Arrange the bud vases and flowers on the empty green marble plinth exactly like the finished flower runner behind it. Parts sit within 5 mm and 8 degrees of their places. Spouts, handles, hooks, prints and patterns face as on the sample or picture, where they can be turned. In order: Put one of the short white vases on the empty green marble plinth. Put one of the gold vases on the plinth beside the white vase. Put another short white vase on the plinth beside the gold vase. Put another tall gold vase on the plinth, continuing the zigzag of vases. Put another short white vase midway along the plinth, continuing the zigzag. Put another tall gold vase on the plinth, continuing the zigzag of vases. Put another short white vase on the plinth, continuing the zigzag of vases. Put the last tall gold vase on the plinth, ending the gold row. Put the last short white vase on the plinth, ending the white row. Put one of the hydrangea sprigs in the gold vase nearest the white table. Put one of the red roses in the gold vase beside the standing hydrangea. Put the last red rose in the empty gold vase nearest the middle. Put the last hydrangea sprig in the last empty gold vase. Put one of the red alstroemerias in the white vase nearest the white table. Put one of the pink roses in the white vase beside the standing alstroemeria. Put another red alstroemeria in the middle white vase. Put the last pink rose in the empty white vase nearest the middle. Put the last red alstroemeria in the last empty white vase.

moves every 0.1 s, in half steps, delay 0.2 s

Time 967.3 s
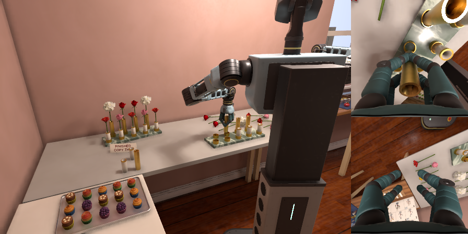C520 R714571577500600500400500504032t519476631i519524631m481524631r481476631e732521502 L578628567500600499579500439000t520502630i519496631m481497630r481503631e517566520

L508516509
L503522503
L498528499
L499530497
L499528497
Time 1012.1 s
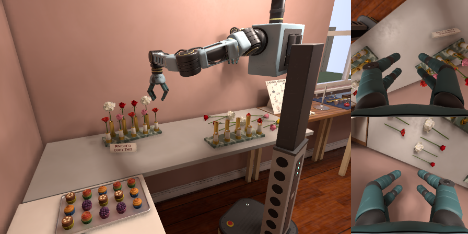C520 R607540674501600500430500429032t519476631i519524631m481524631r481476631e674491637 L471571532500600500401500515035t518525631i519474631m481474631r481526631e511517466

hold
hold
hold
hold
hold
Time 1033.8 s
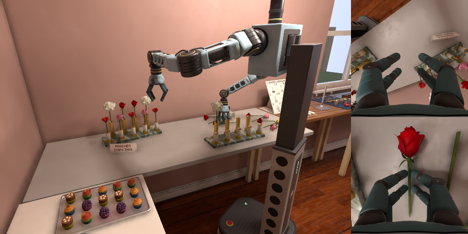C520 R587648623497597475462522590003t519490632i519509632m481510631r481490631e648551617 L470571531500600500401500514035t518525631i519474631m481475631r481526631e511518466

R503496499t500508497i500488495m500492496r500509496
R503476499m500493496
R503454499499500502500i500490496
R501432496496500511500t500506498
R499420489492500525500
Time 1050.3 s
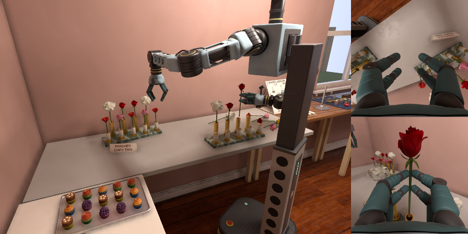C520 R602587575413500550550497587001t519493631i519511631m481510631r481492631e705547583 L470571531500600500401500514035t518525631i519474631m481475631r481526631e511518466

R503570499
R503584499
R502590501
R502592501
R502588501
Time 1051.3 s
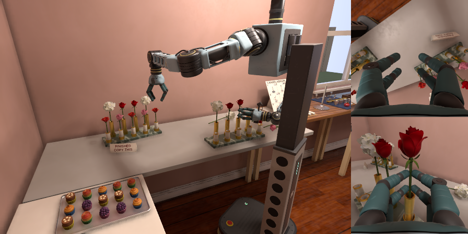C520 R601613575413499550550497587001t519493631i519511631m481510631r481492631e692558576 L470571531500600500401500514035t518525631i519474631m481474631r481526631e511518466

hold
hold
R504500499t500503499i500496499m500496499r500503499
R507500498t500499500i500501500m500501500r500499500
Rt500498500i500502500m500502500r500498500
R510500495t500496500i500504500m500504500r500496500
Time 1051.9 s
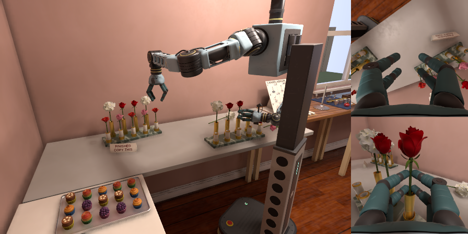C520 R601614575413499550550496587002t519493631i519512631m481510631r481492631e692558576 L470571531500600500401500514035t518525631i519474631m481475631r481526631e511518466

R523500489t500488500i500510500m500510500r500490500
R541500478t500484500i500513500m500513500r500486500
R569498466496502501500i500509500m500510500
R591496461490506503500t500494500
R600492467482514504500
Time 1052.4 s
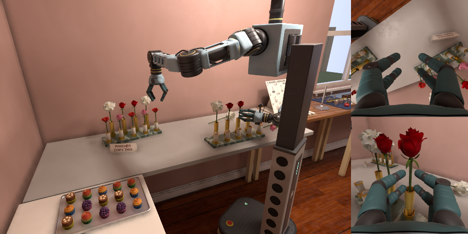C520 R605614573413500550550497587026t519480632i519522632m481521631r481481631e694557575 L470571531500600500401500514035t518525631i519474631m481475631r481526631e511518466

R598486480472520507500
R590482503465526509500
R581478523461528510500
R570476543461530510500
R557474557461532510500e537460534
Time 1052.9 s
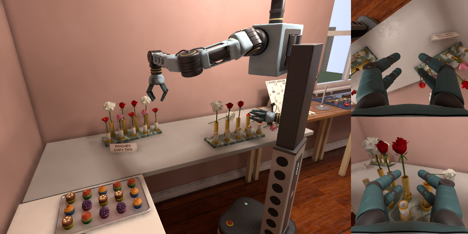C520 R624612569419506558559512580032t519476632i519525632m481524631r481476631e703550574 L470571531500600500401500514035t518525631i519474631m481475631r481526631e511518466

R542474569461532510500
R527476577463532509500
R513480580463534509500
R501484583463534509500
R489490581463534509500
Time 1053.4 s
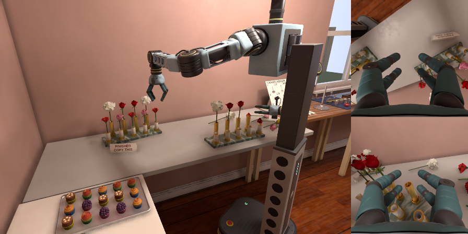C520 R634607583434521572573537557032t519476632i519525632m481524631r481476631e709542581 L470571531500600500401500514035t518525631i519474631m481475631r481526631e511518466

R479494580463534509500
R470498576463534509500
R462502574465536509500
R456506567466536507500
R449510563466536507500
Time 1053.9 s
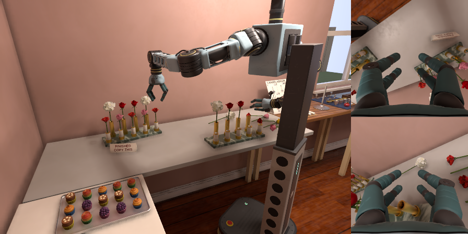C520 R630607598449535578581551530032t519476632i519525632m481524631r481476631e710540586 L470571531500600500401500514035t518525631i519474631m481475631r481526631e511518466

R446514558466536507500
R443516555465536509500
R442518552465536509500
R441520550465536509500
R441522548467536510500
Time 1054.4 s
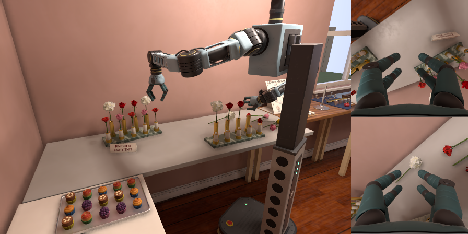C520 R620610611466552579581559496032t519476632i519525632m481524631r481476631e704548584 L470571531500600500401500514035t518525631i519474631m481474631r481526631e511518466

R440524545467536510500
R442526541467536510500
R442528541467538510500
R442528539469538511500
R442530539468538512500
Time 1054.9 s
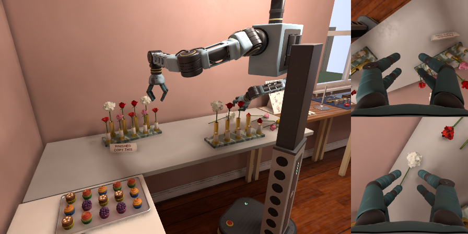C520 R608615620482567572572559463032t519476632i519525632m481524631r481476631e690559581 L470571531500600500401500514035t518525631i519474631m481475631r481526631e511518466

R445532538468538512500
R447534539468538512500
R451538538470536513500
R455540538473534512500
R465542535480526510500
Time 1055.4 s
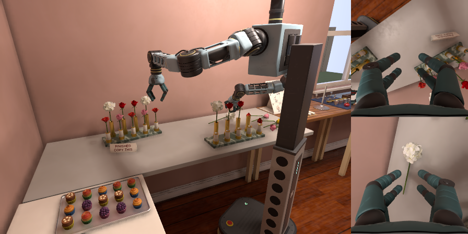C520 R596623629495582558551552431032t519476632i519525632m481524631r481476631e673566581 L470571531500600500401500514035t518525631i519474631m481474631r481526631e511518466

R475542530487518506500
R487530521
R494518513497504503500
hold
hold
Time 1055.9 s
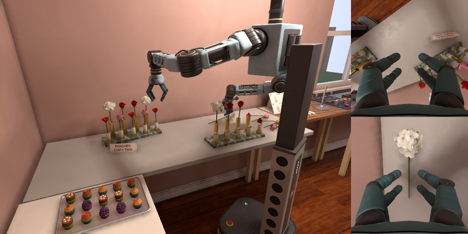C520 R590630634498586550540547421032t519476632i519525632m481524631r481476631e663567583 L470571531500600500401500514035t518525631i519474631m481475631r481526631e511518466

hold
hold
R502512507t500506500i500494500m500494500r500505500
R499526515
R498544525t500506500i500494500m500494500r500505500
R498554531t500506500i500494500m500494500r500505500
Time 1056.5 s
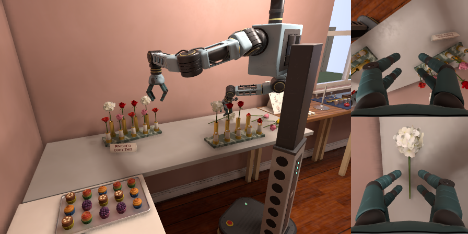C520 R590632635498587550540547421027t519479632i519522632m481522631r481478631e662567583 L470571531500600500401500514035t518525631i519474631m481475631r481526631e511518466

R501560534t500506500i500494500m500494500r500505500
R501560534t500506500i500494500m500494500r500505500
R503550528t500506500i500494500m500494500r500505500
R504538520500500500500t500506500i500494500m500494500r500505500
R502522513t500506499i500494499m500494499r500505500
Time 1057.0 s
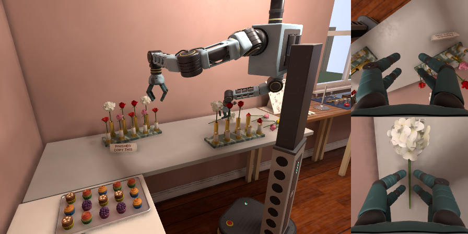C520 R589643641498587550540547421010t519488632i519514632m481514631r481485631e656567587 L470571531500600500401500514035t518525631i519474631m481474631r481526631e511518466

Rt500505499i500494499m500494499r500505500
Rt500501499i500499499m500499499r500505500
Rr500505500
Rt500505498i500494498m500495498r500504498
R504500501t500508497i500490496m500490496r500507496
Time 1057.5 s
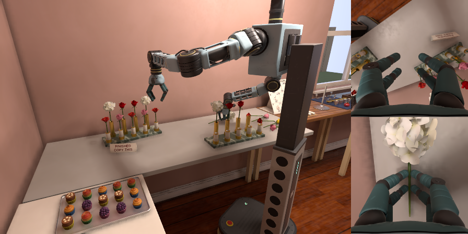C520 R589646643498586550540547421003t519491632i519510631m481510631r481490631e654567588 L470571530500600500401500514035t518525631i519474631m481475631r481526631e511518466

R504480499
R505458498502498501500
R510434491509488499500e540500488
R517424482516478495500
R524420474523470493500
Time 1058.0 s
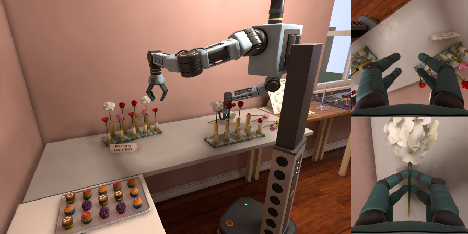C520 R590643643498586550540547421001t519492631i519510631m481508631r481491631e658567587 L470571531500600500401500514035t518525631i519474631m481475631r481526631e511518466

R527422469528464493500
R527424463532462492500
R530426462532462492500
R531428458535462491500
R532430456535464491500
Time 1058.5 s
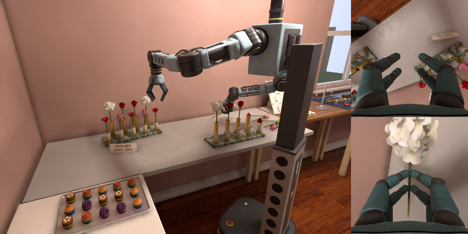C520 R594626637488576564559557443001t519492631i519509631m481508631r481491631e673565585 L470571531500600500401500514035t518525631i519474631m481475631r481526631e511517466

R533432454537464491500
R531432453537464491500
R531432452539466492500
R531434452539466490500
R534436450539468490500
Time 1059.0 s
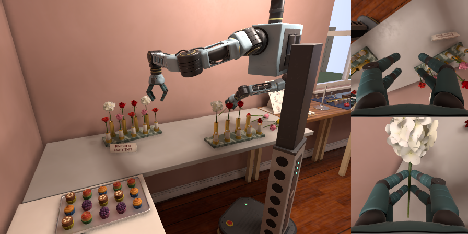C520 R599613630476562575572563471001t519492631i519509631m481508631r481491631e688559586 L470571531500600500401500514035t518525631i519474631m481475631r481526631e511518466

R532436450539468490500
R533438448542468489500
R531438445542470489500
R532440443542470487500
R531442441541472486500
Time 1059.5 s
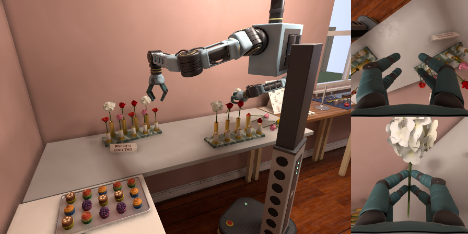C520 R605599619461541583580560508001t519493631i519509631m481508631r481491631e698552588 L470571531500600500401500514035t518525631i519474631m481475631r481526631e511518466

R530446438542472487500t500506498i500490496m500493497r500508497
R528448436542472487500
R529452434543472485500
R527456433541474484500
R528460431542474483500
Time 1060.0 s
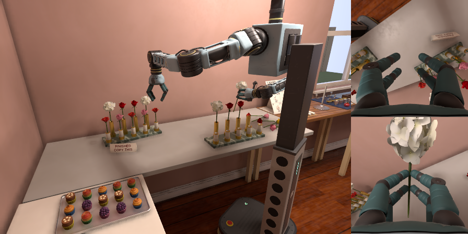C520 R610589609449524583581547536001t519492631i519509631m481508631r481491631e704546589 L470571531500600500401500514035t518525631i519474631m481475631r481526631e511518466

R528466429542474483500
R530472426543476481500
R530480424543476481500
R534492425541478480500
R535504429536478481500
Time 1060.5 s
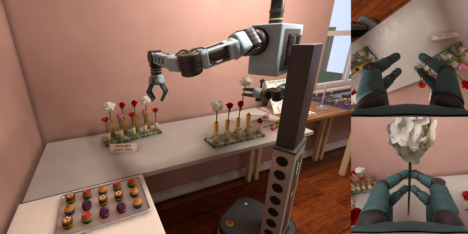C520 R615582595437509577577523560001t519492631i519509631m481508631r481491631e708542588 L470571531500600500401500514035t518525631i519474631m481475631r481526631e511518466

R537516441529484484500
R534524455518488489500
R525520470
R517514482
hold
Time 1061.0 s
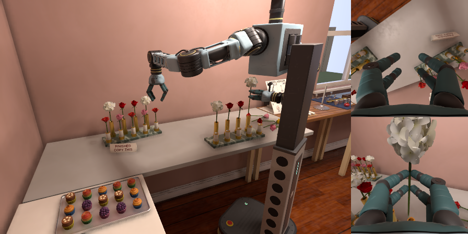C520 R621583582429501570570501571001t519492631i519509631m481508631r481491631e709541586 L470571531500600500401500514035t518525631i519474631m481474631r481526631e511518466

hold
hold
hold
R499504504504500499500
R497508508505500498500
R494510511507500498500
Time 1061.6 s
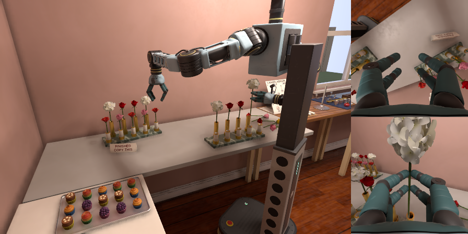C520 R622585581428501569569500572001t519492631i519509631m481508631r481491631e709542585 L470571531500600500401500514035t518525631i519474631m481475631r481526631e511518466

R495512509505500498500
R496520507
R499530504503500499500
R502550501
R503570499
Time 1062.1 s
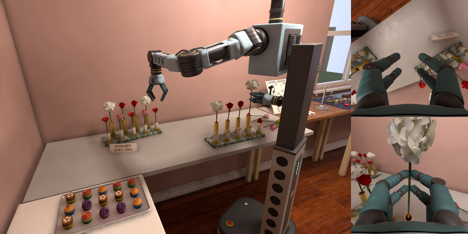C520 R621588583428499569569496572001t519492631i519509631m481508631r481491631e707543584 L470571531500600500401500514035t518525631i519474631m481475631r481526631e511518466

R503584499
R502590501
R502592501
R502590501
R503572499
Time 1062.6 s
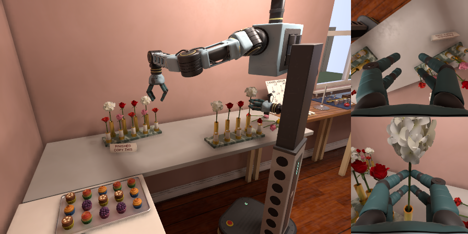C520 R621604583428498569569496572001t519492631i519509631m481508631r481491631e702551579 L470571531500600500401500514035t518525631i519474631m481475631r481526631e511518466

R503552499
R503528499
hold
hold
hold
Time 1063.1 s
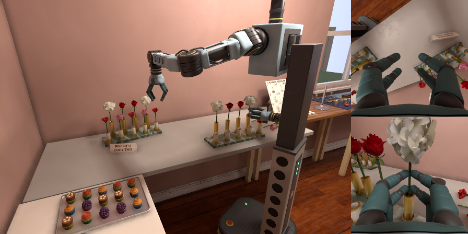C520 R621614583428498569569496572001t519492631i519509631m481508631r481491631e696555576 L470571531500600500401500514035t518525631i519474631m481475631r481526631e511518466

hold
R504500499t500503499i500495498m500497499r500504498
R505500498t500499500i500499500m500501500r500501500
Rt500498500i500502500m500502500r500498500
R508500494t500496500i500504500m500504500r500496500
R515500488t500489500i500511500m500510500r500489500
R524498479t500485499i500515499m500514500r500486500
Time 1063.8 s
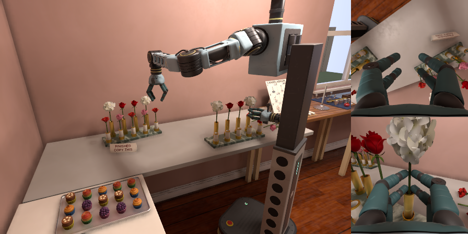C520 R621614582428499569569496572005t519490632i519511631m481510631r481489631e697555576 L470571531500600500401500514035t518525631i519474631m481475631r481526631e511518466

R537494466i500511499m500511500r500489500
R544490458t500494500i500506500m500507500r500494500
R543486460
R537486466
hold
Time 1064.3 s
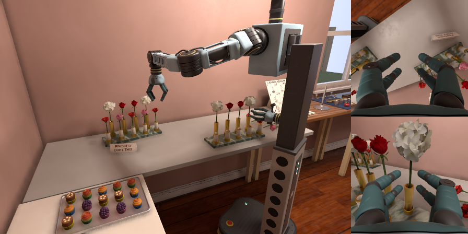C520 R628613576428499569569496572032t519476631i519524631m481523631r481476631e699553573 L470571531500600500401500514035t518525631i519474631m481475631r481526631e511518466

R512494489
hold
hold
hold
hold
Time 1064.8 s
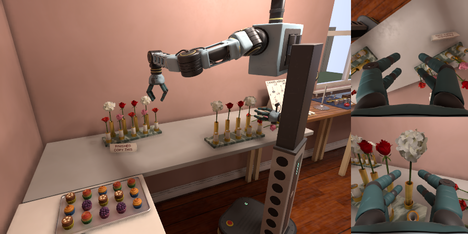C520 R630612574428499569569496572033t519476632i519525631m481524631r481476631e700553572 L470571531500600500401500514035t518525631i519474631m481475631r481526631e511518466

hold
B496501495
B485503481
B472505462
B462507449
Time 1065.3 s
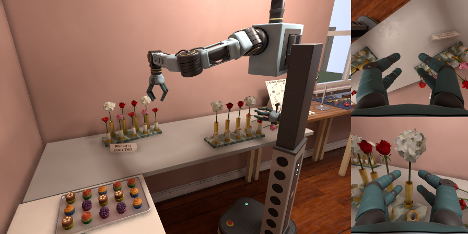C520 R632612572430499571571496570033t519476632i519525631m481524631r481476631e702553569 L471571533501600500401501516035t518525631i519474631m481475631r481526631e512518467

B459508446
B463507453
B476505468
hold
hold
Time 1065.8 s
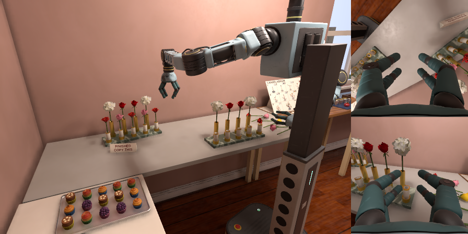C520 R654611552443498582582496557033t519476632i519525631m481524631r481476631e720553540 L489569541500600501406499533035t518525631i519474631m481474631r481526631e515518471

hold
hold
hold
hold
hold
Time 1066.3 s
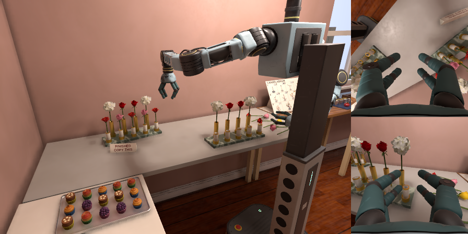C520 R652612555443499582582496557033t519476632i519525631m481524631r481476631e720553540 L487571543500600500405500533035t518525631i519474631m481475631r481526631e514518471

hold
hold
hold
hold
hold
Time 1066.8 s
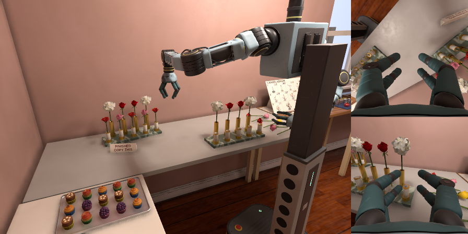C520 R652612555443499582582496557033t519476632i519525631m481524631r481476631e720553540 L487571543500600500405500533035t518525631i519474631m481475631r481526631e515518471

R521500505
R542500514
R573502523496502505500
R595502524492504510500
R608502524483508519500
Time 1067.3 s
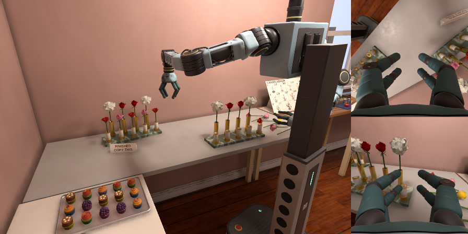C520 R657612556443499582582497557033t519476632i519525631m481524631r481476631e722551541 L487571543500600500405500533035t518525631i519474631m481475631r481526631e515518472

R609502527476512526500
R605502532471516530500
R598502542468520531500
R589502556466522531500
R578502569464524530500
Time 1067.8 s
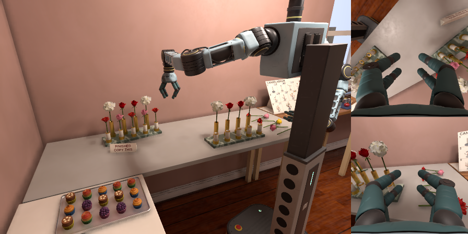C520 R678612562449503586585519550033t519476632i519525631m481524631r481476631e729545546 L487570543500600500405500533035t518525631i519474631m481475631r481526631e515518472

R562500585463526528500
R546498596463528523500
R526498604463530521500
R510498607464532519500
R497500607464532517500
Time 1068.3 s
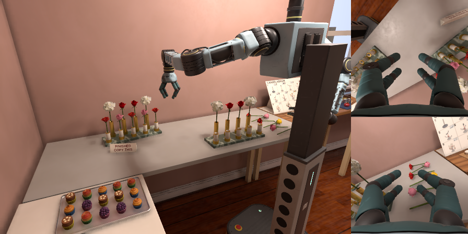C520 R690613579462518591586544527033t519476632i519525631m481524631r481476631e735536556 L487570543500600500405500533035t518525631i519474631m481474631r481526631e515518471

R487498606465534516500
R482500604466536514500
R476500602466536512500
R472502600469538511500
R468504599470538509500
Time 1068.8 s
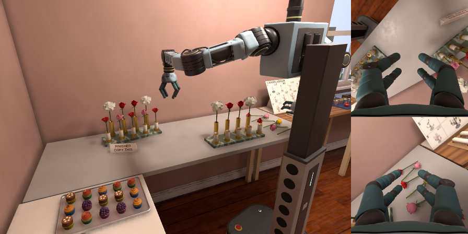C520 R688614601482537591583556494033t519476632i519525631m481524631r481476631e736529567 L487571543500600500405500533035t518525631i519474631m481475631r481526631e515518471

R467506597471540509500
R465508591472542507500
R463510589472544507500
R464512587475544506500
R463514584477544507500
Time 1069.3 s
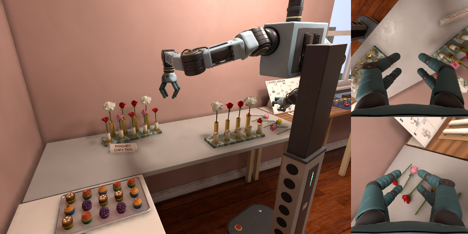C520 R681616622507555583572555458033t519476632i519525631m481524631r481476631e733531572 L487570543500600500405500533035t518525631i519474631m481475631r481526631e515518471

R461518582477546505500
R461522578479546506500
R462526576480546504500
R461530571482548504500
R462534567484548503500
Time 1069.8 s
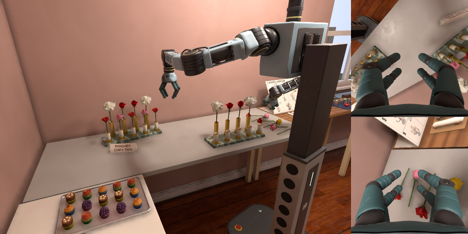C520 R674620639529567569552549430033t519476632i519525631m481524631r481476631e722545574 L487570543500600500405500533035t518525631i519474631m481475631r481526631e515518471

R462538561486548504500
R465542554489544502500
R468544544492534504500
R474544531495522502500
R483532519
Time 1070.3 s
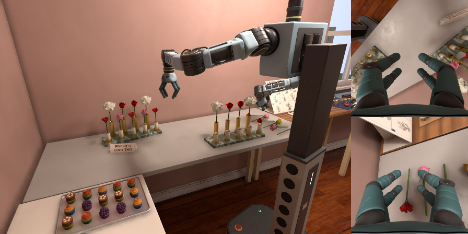C520 R668628649545572552529543415033t519476632i519525631m481524631r481476631e699556579 L487571543500600500405500533035t518525631i519474631m481475631r481526631e515517471

R492518510
hold
hold
hold
hold
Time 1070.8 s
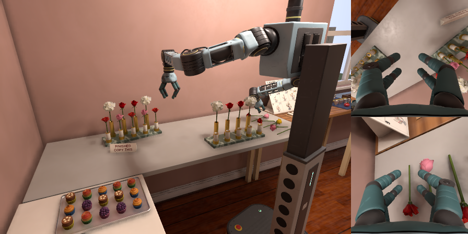C520 R666632652547573549525543413033t519476632i519525631m481524631r481476631e692558581 L487570543500600500405500533035t518525631i519474631m481475631r481526631e515517471

R497510503t500506500i500494500m500495500r500505500
R491522508
R485536512t500506500i500494500m500495500r500505500
R483548518t500506500i500494500m500495500r500505500
R481554519t500506500i500494500m500495500r500505500
R483552519t500506500i500494500m500495500r500505500
